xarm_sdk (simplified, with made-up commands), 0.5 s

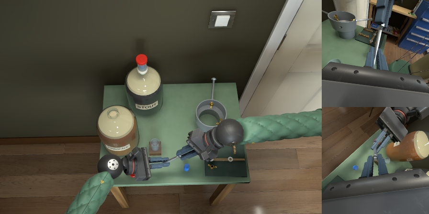R 633 233 198, 1 71 -70, 57 58 58, 13. L 633 291 144, 0 -94 -34, -100 0 0, 8. Base. Camera 299 372 1297, 44 -8 -90, -19 -98 0
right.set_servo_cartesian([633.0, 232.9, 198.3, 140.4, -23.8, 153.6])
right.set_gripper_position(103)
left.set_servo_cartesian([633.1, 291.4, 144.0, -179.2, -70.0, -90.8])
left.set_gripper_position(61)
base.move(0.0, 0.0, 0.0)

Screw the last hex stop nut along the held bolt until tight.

right.set_servo_cartesian([633.5, 233.2, 198.9, 163.8, -43.2, 112.8])
right.set_gripper_position(0)
left.set_servo_cartesian([633.3, 291.3, 144.5, -179.5, -70.1, -90.3])
left.set_gripper_position(0)
